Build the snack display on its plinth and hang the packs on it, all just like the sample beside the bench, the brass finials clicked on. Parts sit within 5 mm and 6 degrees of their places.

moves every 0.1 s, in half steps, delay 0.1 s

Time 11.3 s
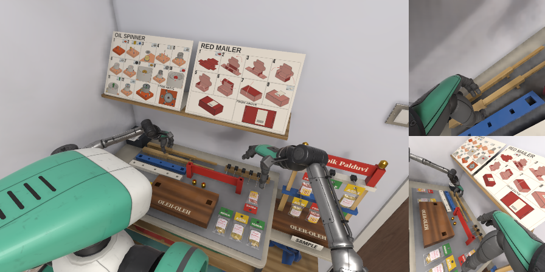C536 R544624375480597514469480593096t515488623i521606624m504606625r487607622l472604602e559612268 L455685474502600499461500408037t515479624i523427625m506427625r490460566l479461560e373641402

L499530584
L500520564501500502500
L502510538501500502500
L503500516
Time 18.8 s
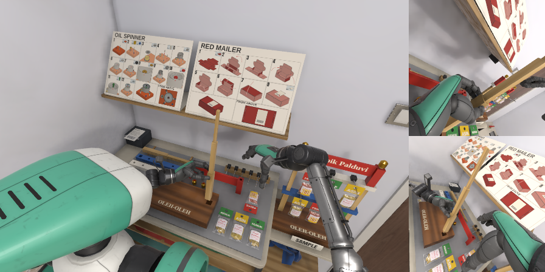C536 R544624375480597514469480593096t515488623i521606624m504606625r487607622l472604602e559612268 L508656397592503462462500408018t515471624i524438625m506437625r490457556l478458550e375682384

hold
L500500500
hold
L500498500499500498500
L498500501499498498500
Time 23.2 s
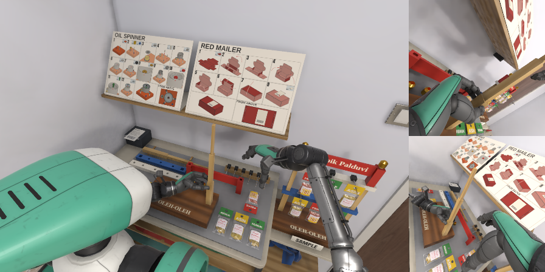C536 R544624375480597514469480593096t515488623i521606624m504606625r487607622l472604602e559612268 L508670398593497464464502407018t516471624i523438625m505438625r490457556l478458550e374691374

hold
Lt500487496i499508497m500506497
Lt499500500i500501500m500501500
Lt500501500i500499500m500499500
Lt500501500i500498500m500498500
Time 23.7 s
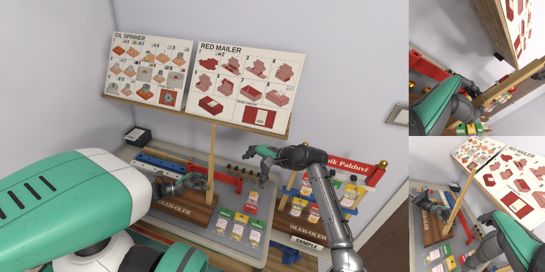C536 R544624375480597514469480593096t515488623i521606624m504606625r487607622l472604602e559612268 L508670398593497464464502407021t515473624i523437626m506437625r490457556l478458550e374691373

Lt500501500i500497500m500498500
L500500500t500502500i500497500m500497500
Lt500504500i500495500m500495500r500502503l500501503
Lt500503500r500501503
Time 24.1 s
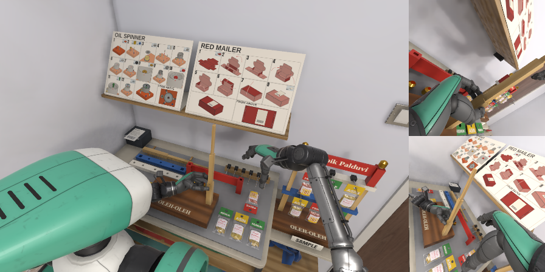C536 R544624375480597514469480593096t515488623i521606624m504606625r487607622l472604602e559612268 L508670398593497464464502407026t515475624i523434626m506434625r490457556l478458551e374691373

Lt500501500m501497500r500502506l501502506
Lr500501504l500501503
Li501500500
Lr500500502l501501503
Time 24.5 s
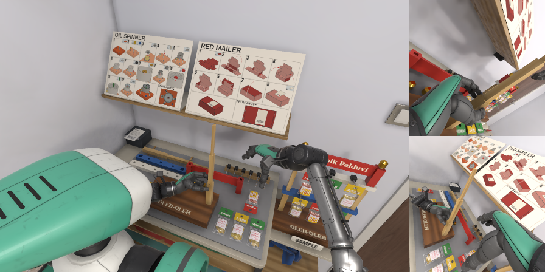C536 R544624375480597514469480593096t515488623i521606624m504606625r487607622l472604602e559612268 L508670398593497464464502407031t515476624i523430626m506430625r490459562l478460556e374691373

Lr500500502
Lr500500502
Lr500500502l500500502
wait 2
L480500507t500502500i500497500m500497500r500501501
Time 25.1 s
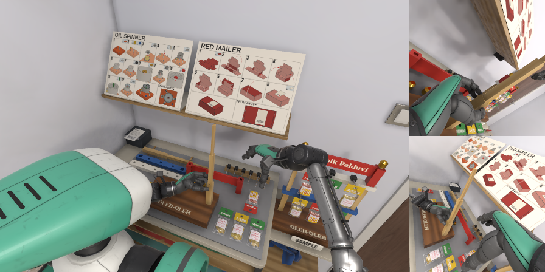C536 R544624375480597514469480593096t515488623i521606624m504606625r487607622l472604602e559612268 L508670398593497464464502407031t515476624i524430626m507430625r490459565l479461560e374691373

L461498513
L451488519
L452472518t500502500m500498500
L470448511i500499500m500499500e470462526
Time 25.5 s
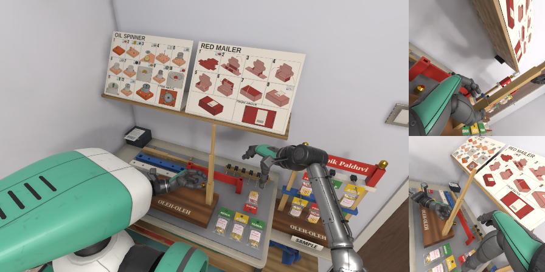C536 R544624375480597514469480593096t515488623i521606624m504606625r487607622l472604602e559612268 L500668401593497464464502407036t515478624i524427626m507427625r490460566l479461560e368688374

L490428504
L500432500
L500450500
L500472500
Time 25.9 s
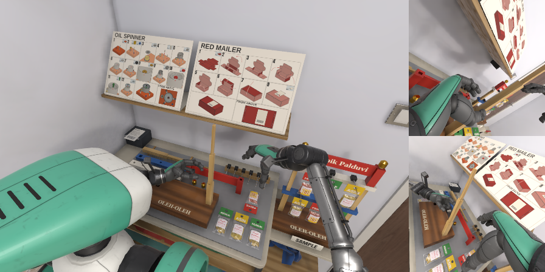C536 R544624375480597514469480593096t515488623i521606624m504606625r487607622l472604602e559612268 L497655402593497464464502407038t515479624i524427626m507427625r490460566l479461560e364681380

hold
hold
hold
L500502503501498502500
L500506516505496506500
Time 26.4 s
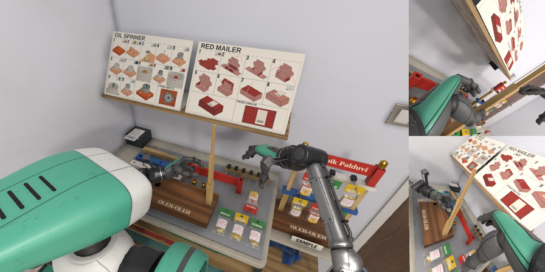C536 R544624375480597514469480593096t515488623i521606624m504606625r487607622l472604602e559612268 L497653402593498464464502407038t515479624i524427626m507427625r490460566l479461560e364680382

L500514540512490511500
L498524568520482520500e509496508
L494532593525476529500e515498511
L487540615529472539500e517494514
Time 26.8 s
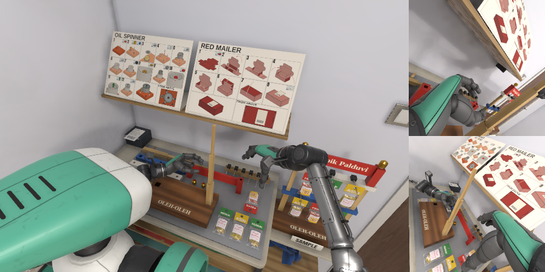C536 R544624375480597514469480593096t515488623i521606624m504606625r487607622l472604602e559612268 L497658413596512473472509404038t515479624i524427626m507427625r490460566l479461560e365679383

L476546633532470549500e520490517
L461548643533470556500e524486519
L445552647530472562500e526486520
L429552644525476568500e527484522
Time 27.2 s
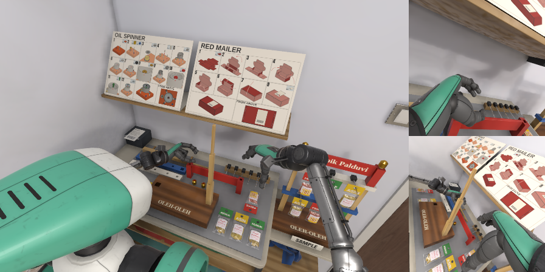C536 R544624375480597514469480593096t515488623i521606624m504606625r487607622l472604602e559612268 L491669443587550500486525404038t515479624i524427626m507427625r490460566l479461560e369677387

L415552633518482572500e527482522
L407550616509488571500e527480522
L403546593502494570500e527478519
L406540572496500565500e526478517
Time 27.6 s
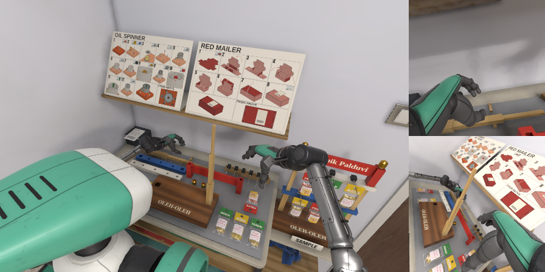C536 R544624375480597514469480593096t515488623i521606624m504606625r487607622l472604602e559612268 L471682471550585515482527406038t515479624i524427626m507427625r490460566l479461560e375673391

L412532551491506556500e523478517
L423528533488510547500e519482515
L436520521487512540500e516482512
L450516512487512530500e515484511
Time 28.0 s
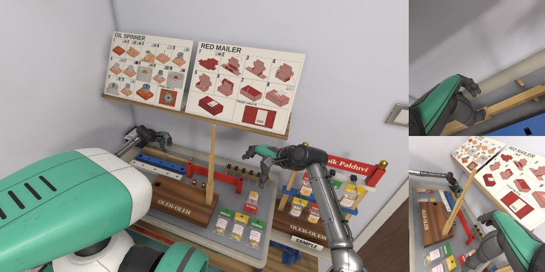C536 R544624375480597514469480593096t515488623i521606624m504606625r487607622l472604602e559612268 L451690481514599507469511406038t515479624i524427626m507427625r490460566l479461560e380668395

L464510505489510521500e511490506
L479504503495506512500
L492502499
hold
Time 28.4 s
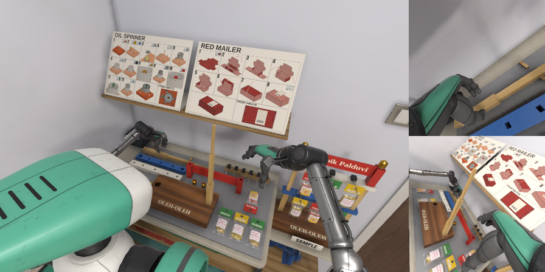C536 R544624375480597514469480593096t515488623i521606624m504606625r487607622l472604602e559612268 L444692482500600500462500408038t515479624i524427626m507427625r490460566l479461560e382666397

hold
L497512503497500500500
L495526504
L497534503
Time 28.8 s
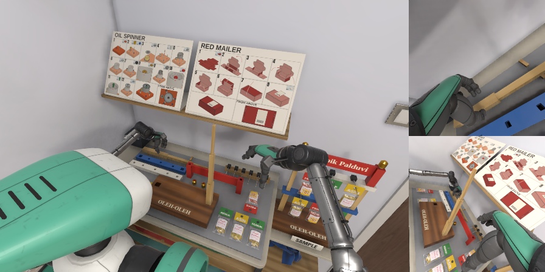C536 R544624375480597514469480593096t515488623i521606624m504606625r487607622l472604602e559612268 L444694482500600499462499408038t515479624i524427626m507427625r490460566l479461560e382666396

L498536501
L498530501
L499522498
L499512498
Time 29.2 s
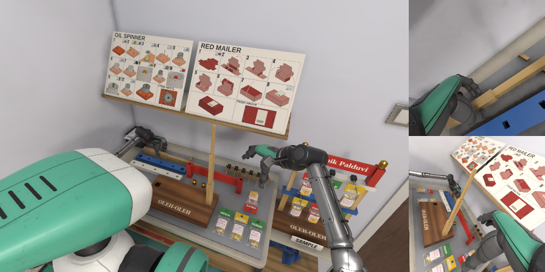C536 R544624375480597514469480593096t515488623i521606624m504606625r487607622l472604602e559612268 L443701482500600499462499408038t515479624i524427626m507427625r490460566l479461560e382668395

hold
hold
Lt500497500i500503500m500502500
L500498500498500501500t500495500i500506500m500505500
hold
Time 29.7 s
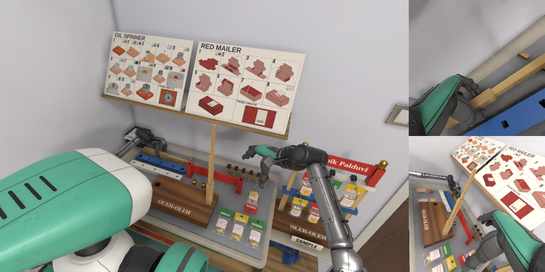C536 R544624375480597514469480593096t515488623i521606624m504606625r487607622l472604602e559612268 L443702482500600499462499408035t515478624i524428626m507428625r490460566l479461560e382669395

Lt500496500i500506500m500505500
Lt500497500i500506500m500505500
Lt500497500i500506500m500505500
Lt500496500i500506500m500505500
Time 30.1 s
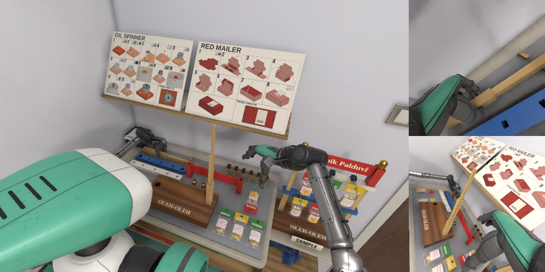C536 R544624375480597514469480593096t515488623i521606624m504606625r487607622l472604602e559612268 L443702482500600498462498408024t515473624i524436626m507434625r490460566l479461560e382668395

Lt500501500i499501499m500505500
Li499500499m500502500
Lt501489497i499507498m499504498r500500499l500500499
Lt502476493i498512497m499507496r500500497l501500497
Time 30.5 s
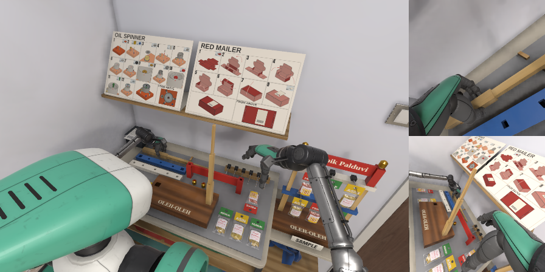C536 R544624375480597514469480593096t515488623i521606624m504606625r487607622l472604602e559612268 L443702482500600498462498408022t515475625i524437625m507438626r490460566l479461560e382668395

Lt503469489i498515495m499511494
L500500500t503471490i498515495r500500497l501499497
Lm500512495r500500497l501499497
Li497516494
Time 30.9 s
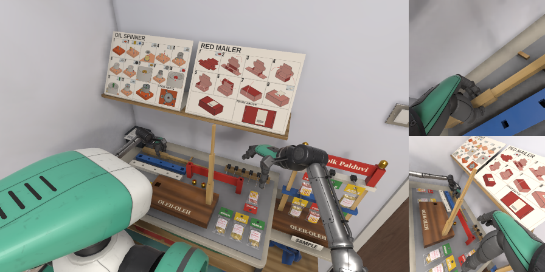C536 R544624375480597514469480593096t515488623i521606624m504606625r487607622l472604602e559612268 L443702482500600498462498408018t515472624i524439626m506438625r490460562l479461556e382668395

Lr500500497l500500498
hold
Lr500499497l500500498
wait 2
L500480500r499499498l500499499
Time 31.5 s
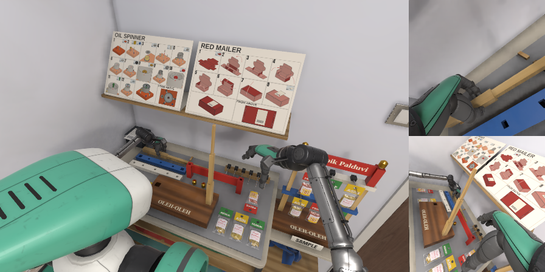C536 R544624375480597514469480593096t515488623i521606624m504606625r487607622l472604602e559612268 L443702482500600498462498408018t515472624i523439625m507438625r490459558l479460553e382668395

L499456498500500497500
L499438490495500488500
L499434477492500478500m499511495r500498499l500499499
L495438461488500471500
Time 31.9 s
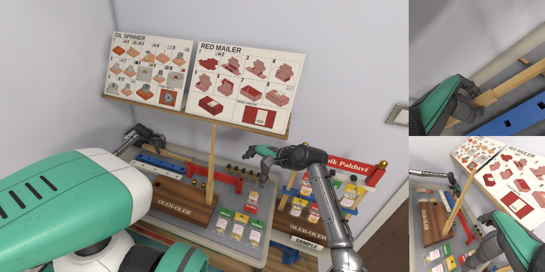C536 R544624375480597514469480593096t515488623i521606624m504606625r487607622l472604602e559612268 L443694481503600497462498408018t515472624i523439625m507438625r490459556l478459552e381667396

L492448446485500468500
L494454436484500466500
L496456432484500466500
L495460430483500465500
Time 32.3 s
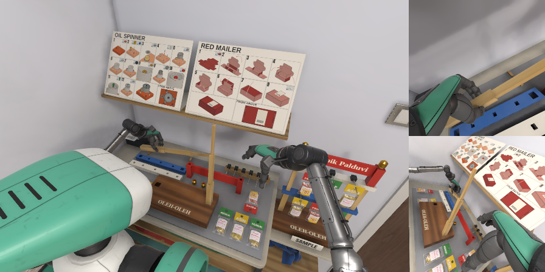C536 R544624375480597514469480593096t515488623i521606624m504606625r487607622l472604602e559612268 L443682471526596488462499408018t515472624i523439625m507438625r490457556l478458551e374670393

L493462429484500463500
L493464429485500465500
L495464430484502466500
L496466432483502465500
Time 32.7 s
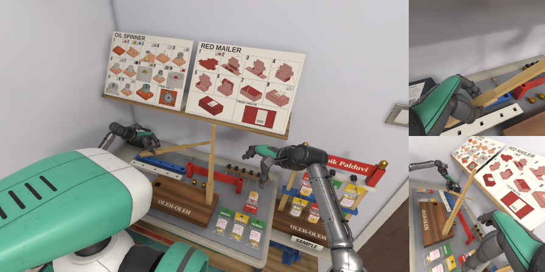C536 R544624375480597514469480593096t515488623i521606624m504606625r487607622l472604602e559612268 L443673455550584478462499408018t515472624i523439625m507438625r490457556l478458551e365677385

L499470435484502463500
L500474436484502463500
L500476439484502466500
L501478443485500465500
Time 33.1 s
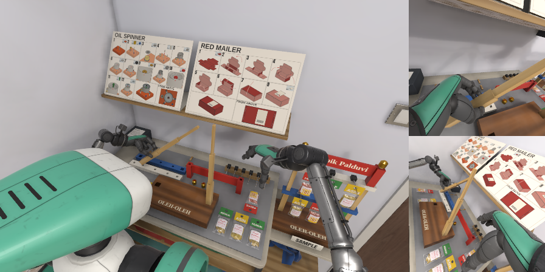C536 R544624375480597514469480593096t515488623i521606624m504606625r487607622l472604602e559612268 L443666441569565469461499408018t515472624i523439625m507438625r490457556l478458551e361684376

L502482448485500465500
L503488452485502465500
L504492459485502465500
L508500467485500465500
